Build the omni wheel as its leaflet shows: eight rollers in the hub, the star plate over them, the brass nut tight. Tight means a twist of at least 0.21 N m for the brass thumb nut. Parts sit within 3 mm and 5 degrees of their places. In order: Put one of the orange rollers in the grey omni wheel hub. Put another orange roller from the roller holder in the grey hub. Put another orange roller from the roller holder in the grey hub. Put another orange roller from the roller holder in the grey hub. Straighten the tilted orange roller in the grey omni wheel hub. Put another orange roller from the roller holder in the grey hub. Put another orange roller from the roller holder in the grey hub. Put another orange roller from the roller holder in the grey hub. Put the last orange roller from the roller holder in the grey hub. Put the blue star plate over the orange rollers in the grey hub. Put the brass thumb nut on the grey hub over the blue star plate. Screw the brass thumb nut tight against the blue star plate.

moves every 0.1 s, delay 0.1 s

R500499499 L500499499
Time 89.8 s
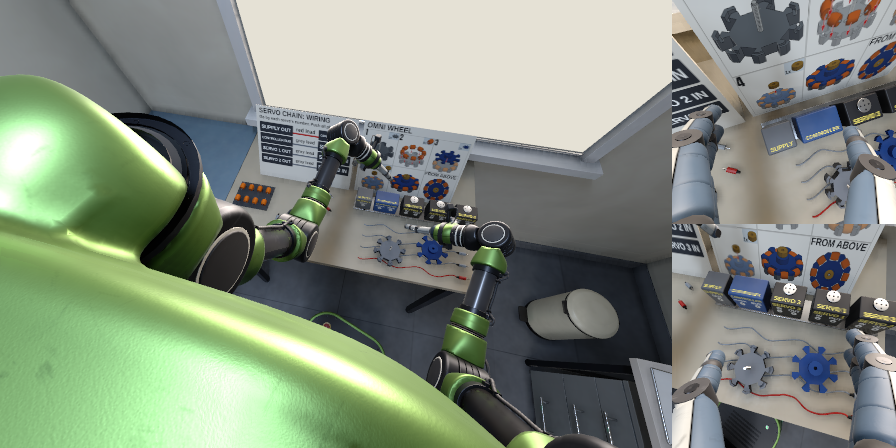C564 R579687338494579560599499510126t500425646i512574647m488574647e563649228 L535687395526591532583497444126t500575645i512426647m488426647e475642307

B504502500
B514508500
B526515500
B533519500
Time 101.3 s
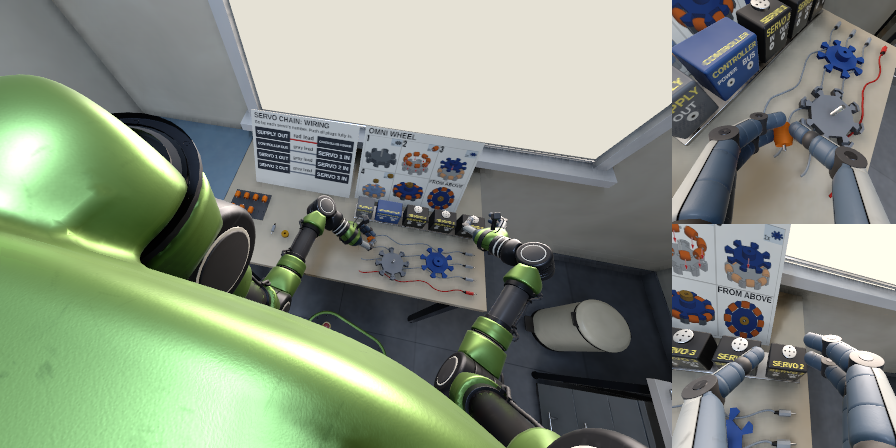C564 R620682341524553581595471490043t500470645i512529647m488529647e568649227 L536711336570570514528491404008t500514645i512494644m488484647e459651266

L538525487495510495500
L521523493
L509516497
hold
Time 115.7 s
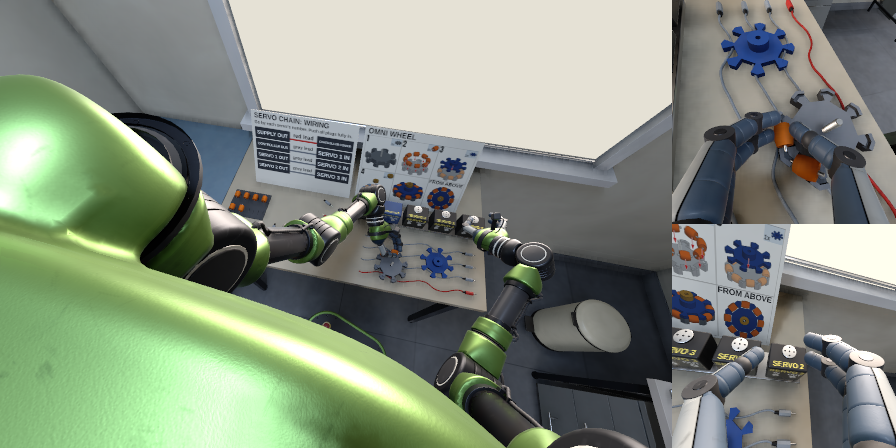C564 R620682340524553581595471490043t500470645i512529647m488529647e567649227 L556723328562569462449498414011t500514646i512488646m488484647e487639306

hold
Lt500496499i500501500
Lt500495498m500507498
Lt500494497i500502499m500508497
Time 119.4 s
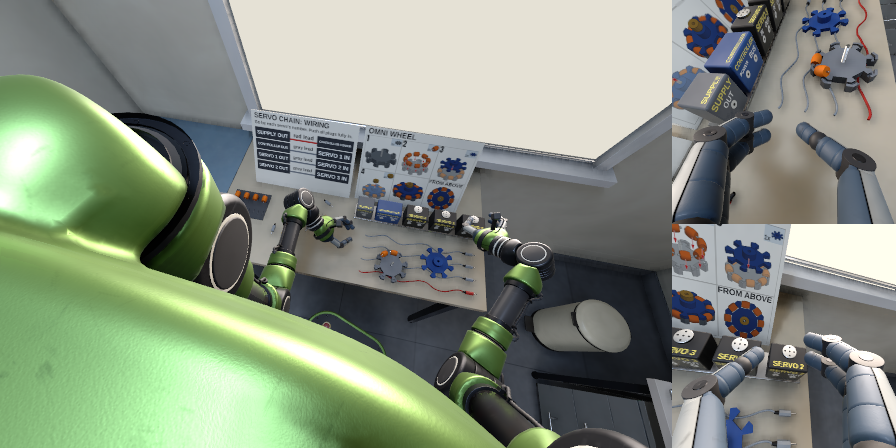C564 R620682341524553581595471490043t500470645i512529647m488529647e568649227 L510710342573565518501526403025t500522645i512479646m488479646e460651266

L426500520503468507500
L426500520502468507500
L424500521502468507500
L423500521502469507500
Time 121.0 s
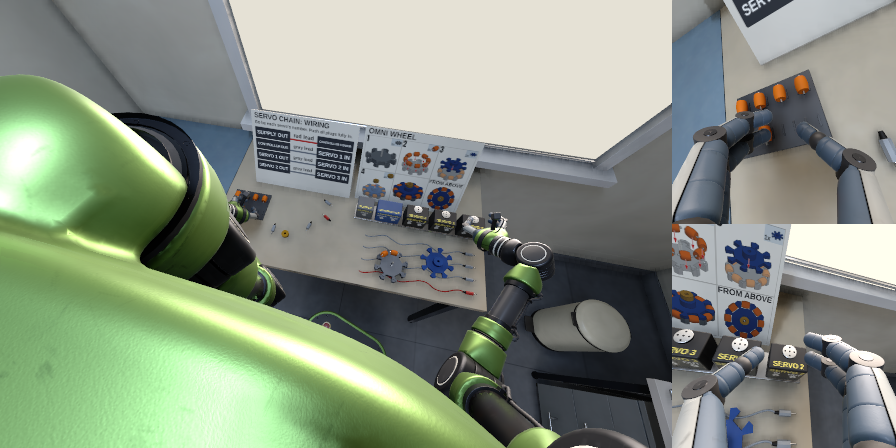C564 R620682341524553581595471490043t500470645i512529647m488529647e568649227 L412713372498576565581539457026t500522645i512479646m488479646e454651276

L473511507496494500500
hold
L495501500
hold
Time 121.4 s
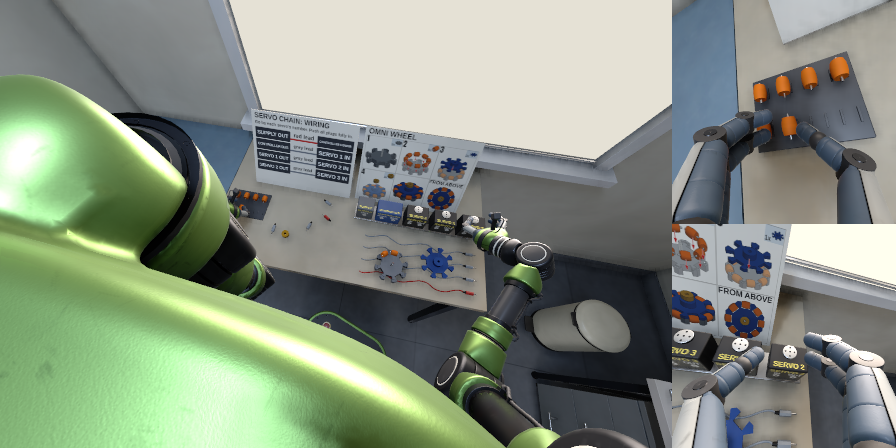C564 R620682341524553581595471490043t500470645i512529647m488529647e568649227 L403717374494578562584537460026t500522645i512479646m488479646e448649283

hold
hold
L501509504499501500500
L502518508499502500500
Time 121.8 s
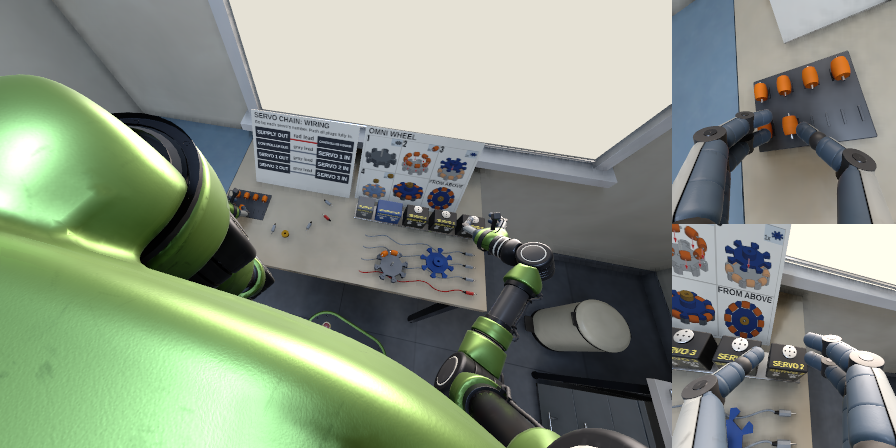C564 R620682341524553581595471490043t500470645i512529647m488529647e568649227 L403717374494578562584538461026t500522645i512479646m488479646e447649284

L502521509
L502518506
L501510502500501500500
hold
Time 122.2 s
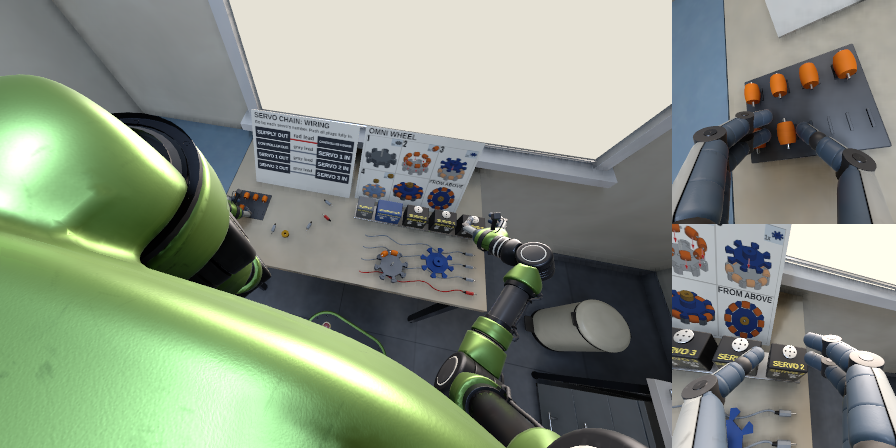C564 R620682341524553581595471490043t500470645i512529647m488529647e568649227 L403723377495579561583537459026t500522645i512479646m488479646e445648287

hold
hold
hold
L500500499t500497500i500504500m500503500
Lt500496500m500509500
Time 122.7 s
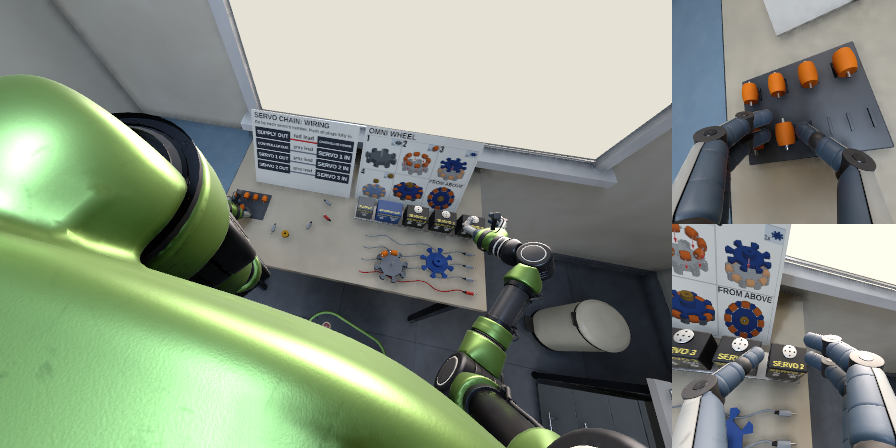C564 R620682341524553581595471490043t500470645i512529647m488529647e568649227 L403724377495579561583537458025t500521645i512479646m488479646e444648287

Li500504500m500504500
Lt500496500i500504500m500504500
Lt500496500i500504500m500504500
Lt500501500i500502500m500501500
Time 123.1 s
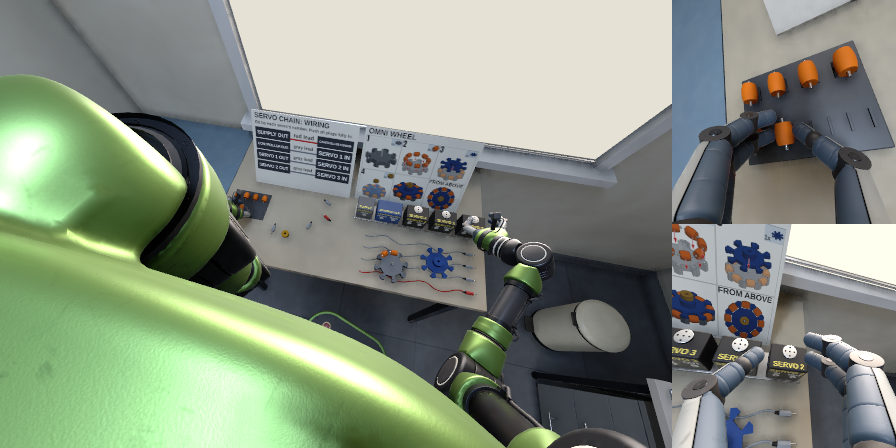C564 R620682341524553581595471490043t500470645i512529647m488529647e568649227 L403724377495579561583537458016t500517645i512484646m488484646e444648287

Lt500498499i500501499m500503499
Lt500494498i500503499m500505498
Lt500491497i500505498m500507498
Lm500507497
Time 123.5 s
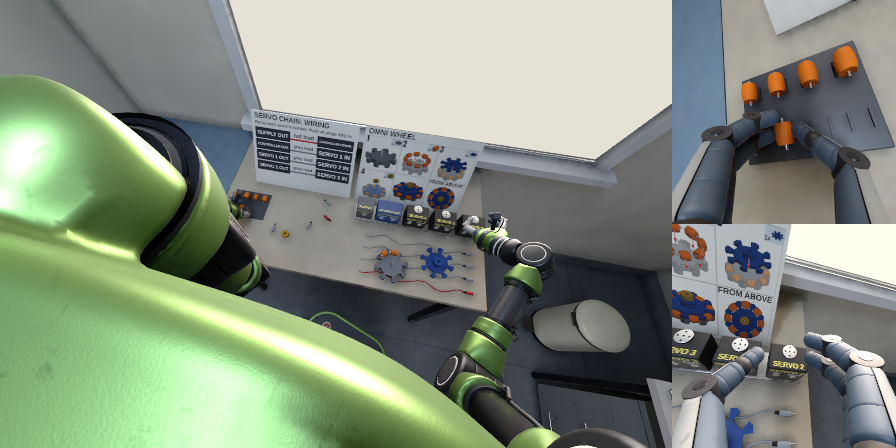C564 R620682341524553581595471490043t500470645i512529647m488529647e568649227 L403724377495579561583537458013t500516645i512487646m488485647e444648287

Lt500492497i500504499m500509497
Li500503499
Lt500494498m500510497
hold
Lm500511496
hold
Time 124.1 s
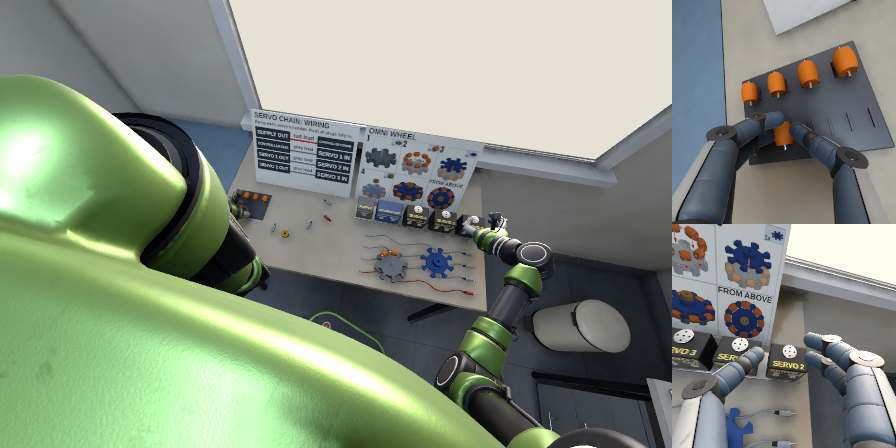C564 R620682341524553581595471490043t500470645i512529647m488529647e568649227 L403724377495579561583537458009t500514644i512492644m488484647e444648287

L500498499
L501494498
L503487498500499500500
L508474496500498500500
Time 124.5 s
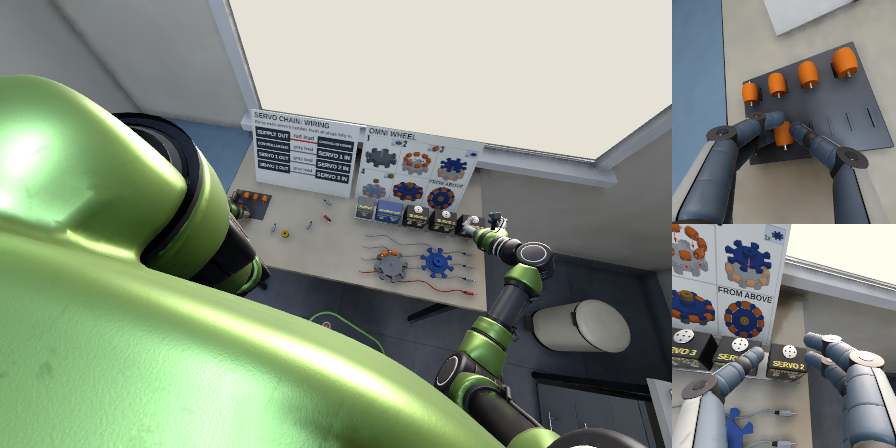C564 R620682341524553581595471490043t500470645i512529647m488529647e568649227 L404723377495579561583537458009t500514644i512492644m488484647e445648287

L516463494500497500500
L534462488499495501500
L554469481499493502500
L570480476498492502500
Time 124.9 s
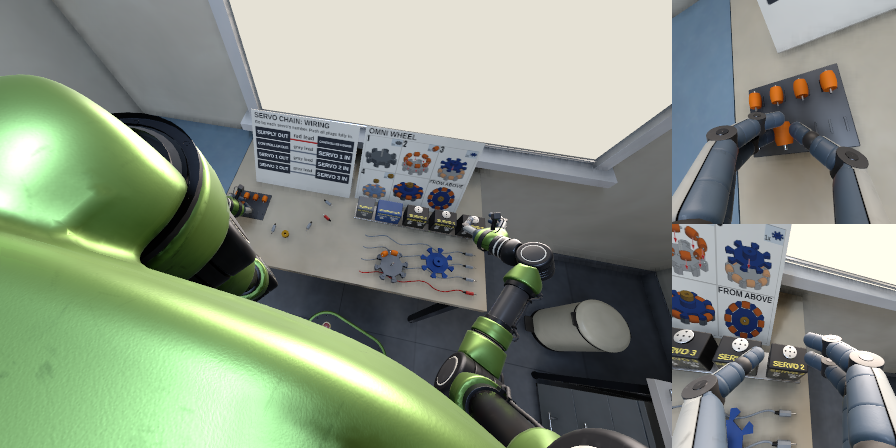C564 R620682341524553581595471490043t500470645i512529647m488529647e568649227 L410713375493579560584537461009t500514644i512492644m488484647e450650282

L579489473499491502500
L582495472499491502500
L582499472499491502500
L581499472499491502500
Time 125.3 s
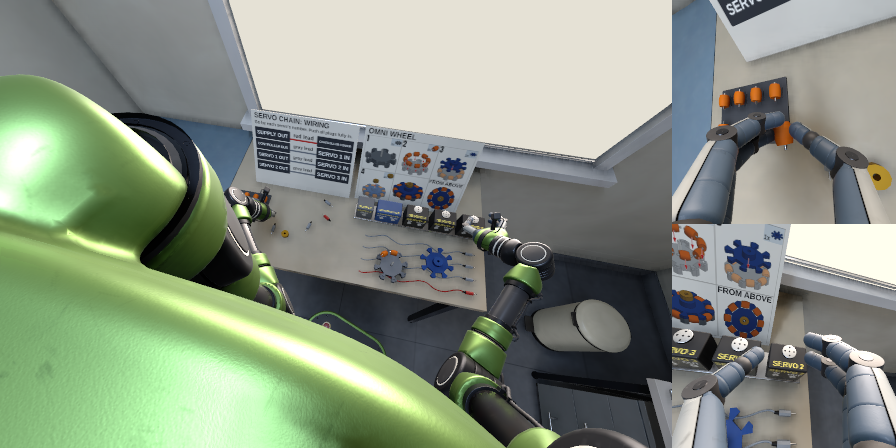C564 R620682341524553581595471490043t500470645i512529647m488529647e568649227 L434709367484580557587539469009t500514644i512492644m488484647e462651265

L581500472498492501500
L581499472498492501500
L581500472499492501500
L581500472499491501500
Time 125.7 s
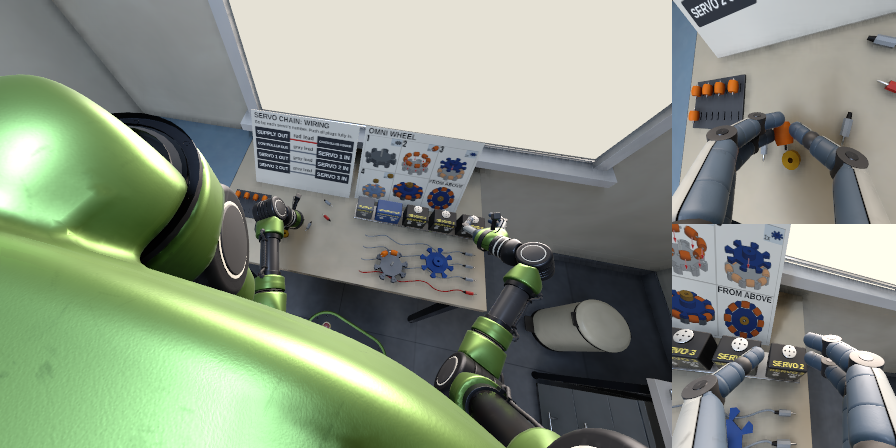C564 R620682341524553581595471490043t500470645i512529647m488529647e568649228 L460709359477581553588541477009t500514644i512492644m488484647e462649249

L582500472499491501500
L582500473498491501500
L583500473498491501500
L583500473498491501500
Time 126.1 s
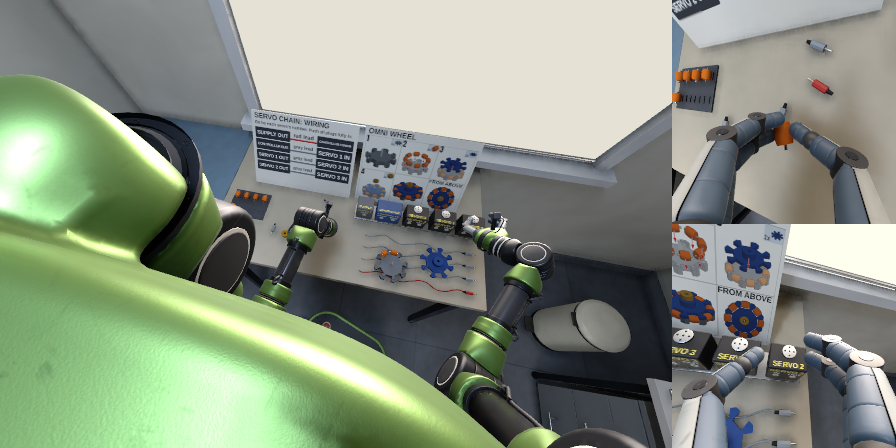C564 R620682341524553581595471490043t500470645i512529647m488529647e568649228 L485709350469582549589542486009t500514644i512492644m488484647e451648247

L583500472498491501500
L583499473499491501500
L583499473498491501500
L583499472498491502500
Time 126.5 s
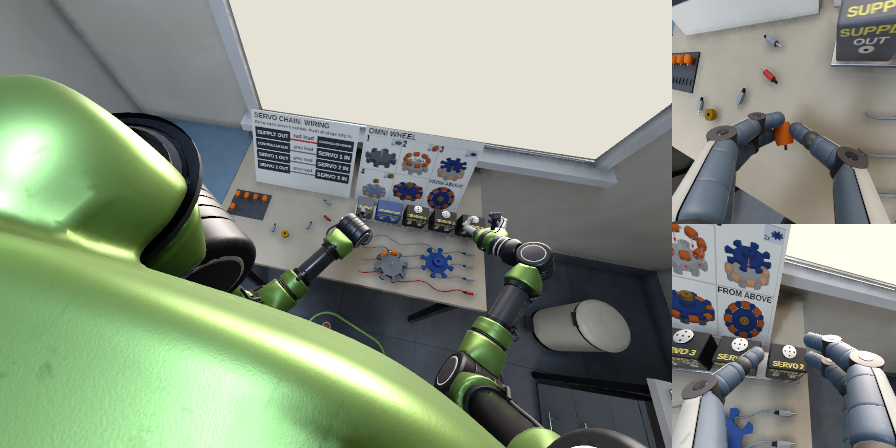C564 R620682341524553581595471490043t500470645i512529647m488529647e568649227 L511710341463582544590544494009t500514644i512492644m488484647e450650259

L582499472498491502500
L582498472498491502500
L581499472498491501500
L581500473497491501500
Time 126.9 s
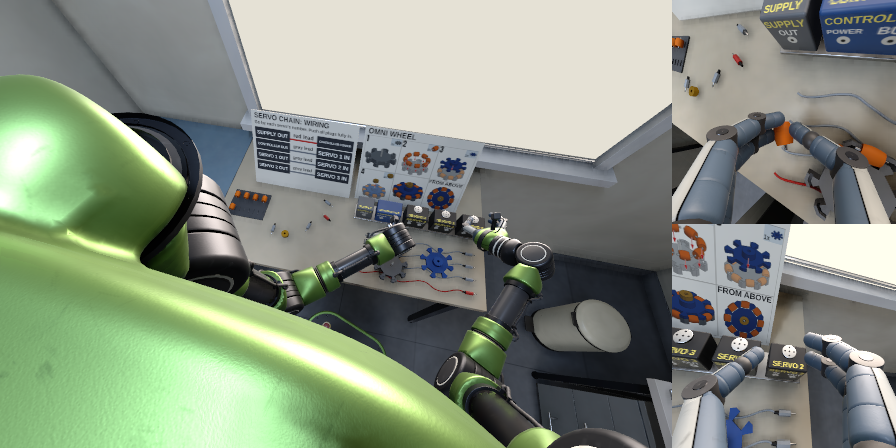C564 R620682341524553581595471490043t500470645i512529647m488529647e567649227 L537710333456581538588547502009t500514644i512492644m488484647e466651272

L578504473497491501500
L563514478498493501500
L544524484499495500500m500512495
L524526491499497500500
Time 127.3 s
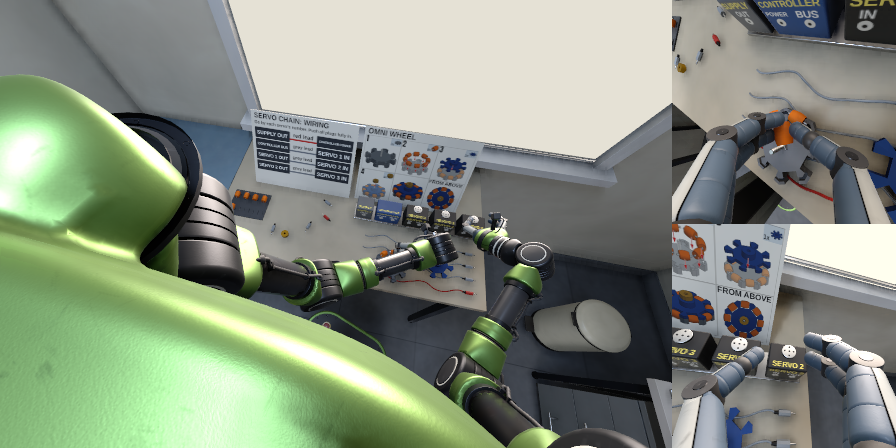C564 R620682341524553581595471490043t500470645i512529647m488529647e567649227 L561712325451581532587549509009t500514644i512492644m488484647e489646279

L511521496499498499500
L503512499
hold
hold
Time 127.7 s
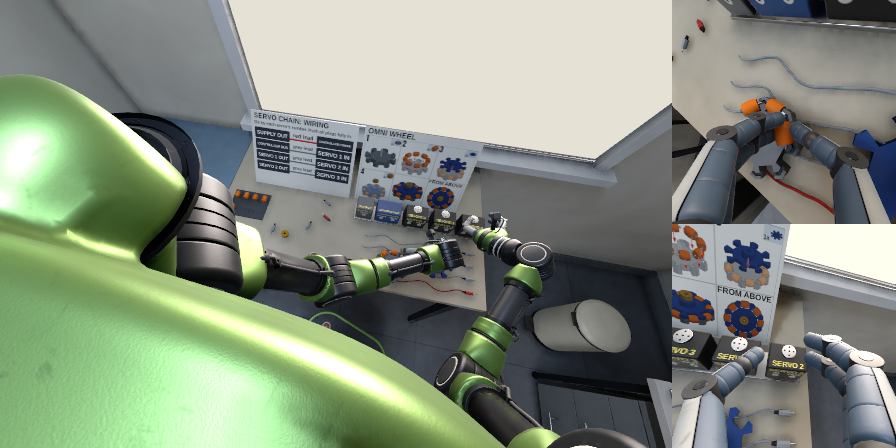C564 R620682341524553581595471490043t500470645i512529647m488529647e567649227 L565719323450581530587549511009t500514644i512492644m488485646e498642280

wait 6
L498499500
hold
hold
hold
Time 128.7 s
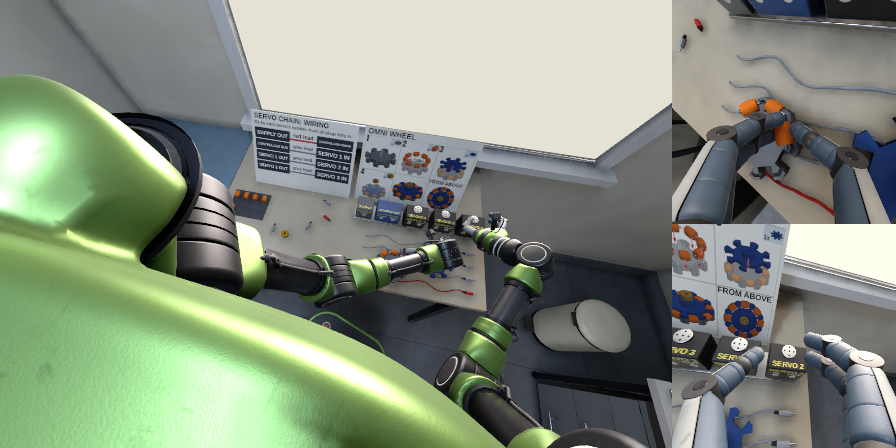C564 R620682341524553581595472490043t500470645i512529647m488529647e567649227 L565719323451582530587548511009t500514644i512492644m488485646e497643280

L498503499499501500500
L498506498499502499500
L497507499499502499500
L498506499
L498505500500501500500
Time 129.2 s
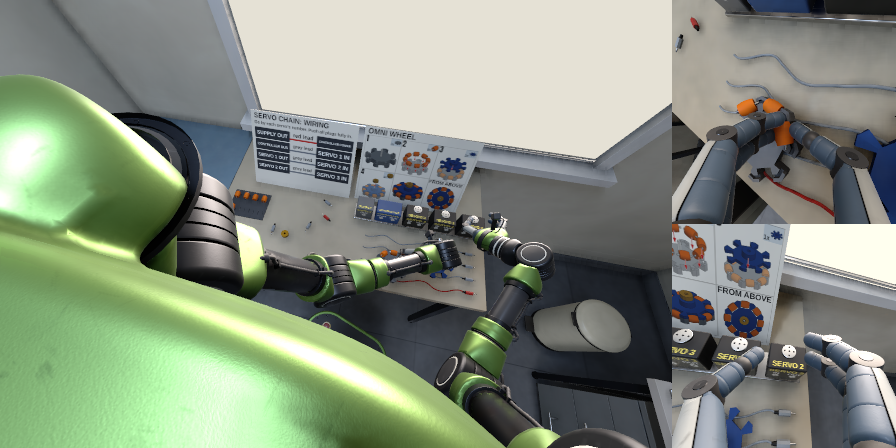C564 R620682341524553581595472490043t500470645i512529647m488529647e567649227 L565721323452582530587548509009t500514644i512492644m488485646e497643280

L498505501501501500500
L499505500504500502500t500495498
L499505498507500503500
L500505497509500504500
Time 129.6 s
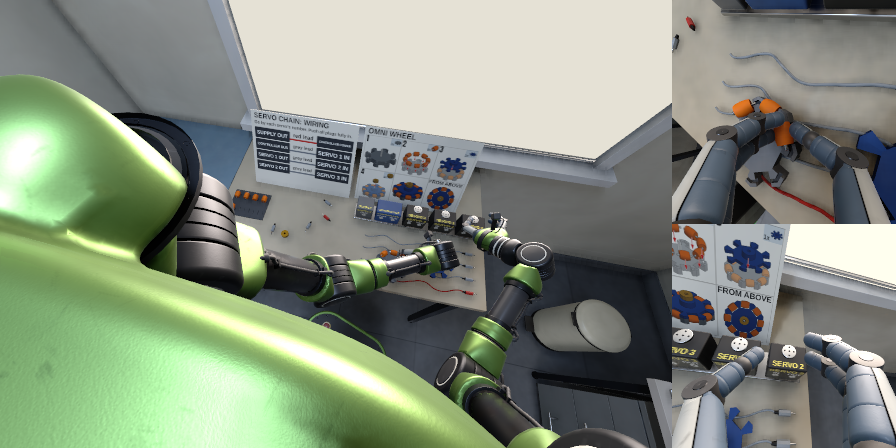C564 R620682341524553581595472490043t500470645i512529647m488529647e567649227 L565723323452582532587548509009t500514644i512492644m488485646e497643280

L500504497508500504500
hold
L500501499503500501500
hold
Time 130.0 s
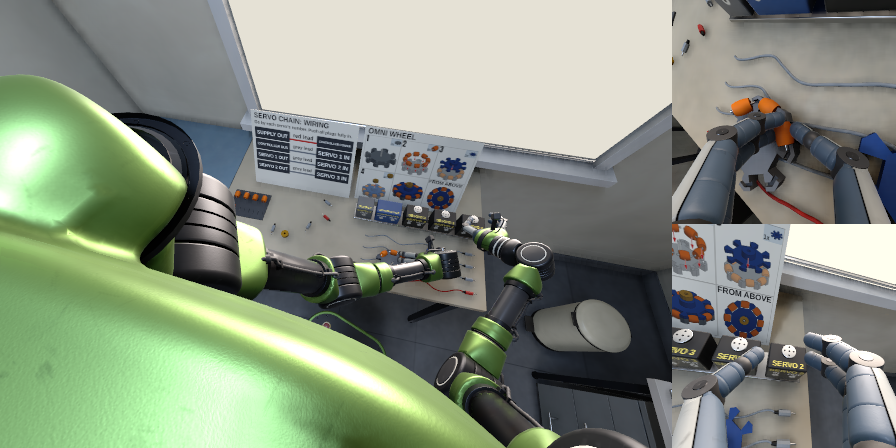C564 R620682341524553581595472490043t500470645i512529647m488529647e567649227 L565724323448576538585551513009t500515645i512492644m488485646e501641279

hold
hold
Lt500496499m500509497
Lt500498500m500503499
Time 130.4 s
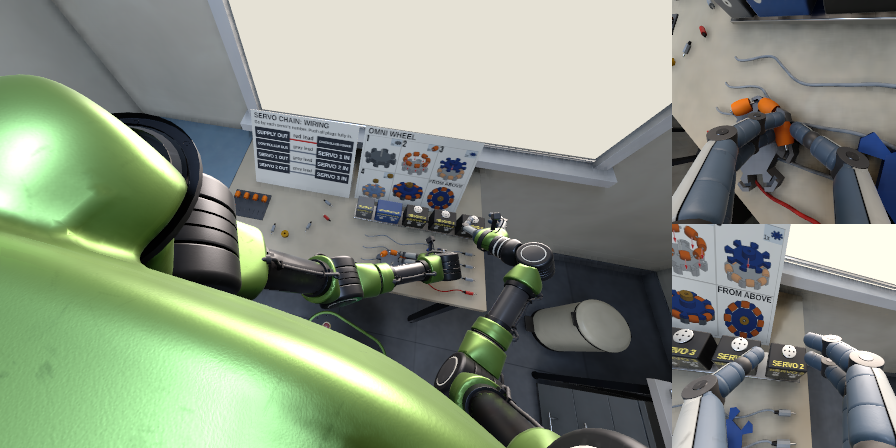C564 R620682341524553581595471490043t500470645i512529647m488529647e567649227 L565724323448576539585551514009t500515645i512492644m488485646e501641279

Lt500501500i500499500m500499500
Lt500502500i500498500m500498500
Lt500503500i500496500m500497500
Lt500504500i500495501m500496500
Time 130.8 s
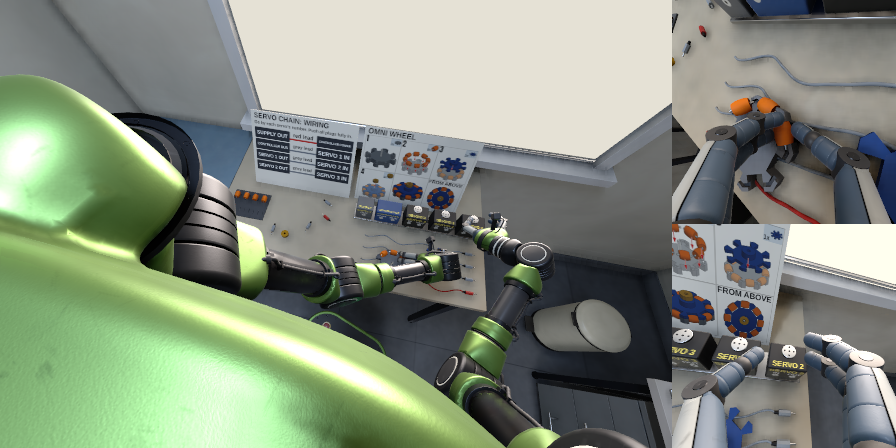C564 R620682341524553581595472490043t500470645i512529647m488529647e567649227 L565724323448576539585551514013t500517645i512491644m488483646e501641279

Li500495501m500497500
Lt500503500i500493501
Li500493501
Lt500502500i500494501
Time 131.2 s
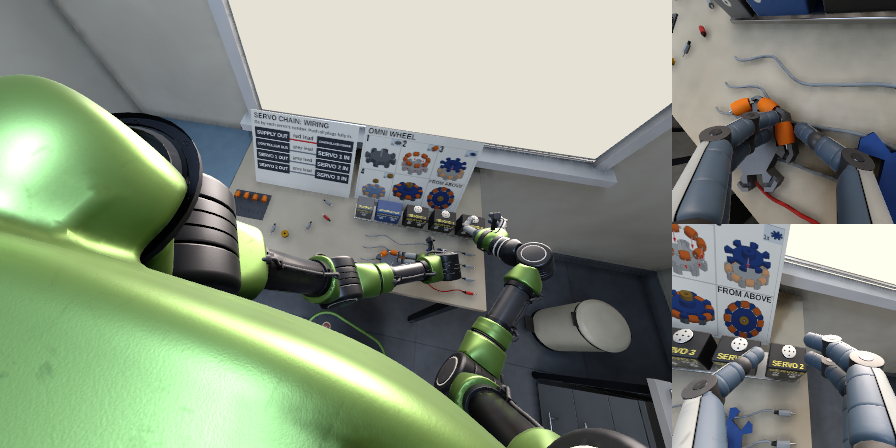C564 R620682341524553581595472490043t500470645i512529647m488529647e567649227 L565724323448576539585551514021t500520645i512485645m488480646e501641279

Li500496501
Lm500499500
L499498499i500498501
L499495499
L498491499
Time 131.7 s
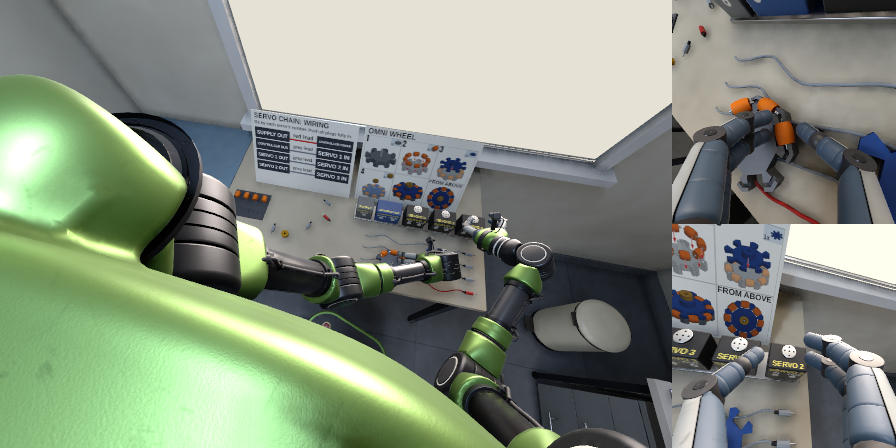C564 R620682341524553581595472490043t500470645i512529647m488529647e567649227 L565724323448576539585551514025t500522645i512480646m488479646e501641279

L497483500501500498500
L493474501502501496500
L479467505503504496500
L462464510502509498500
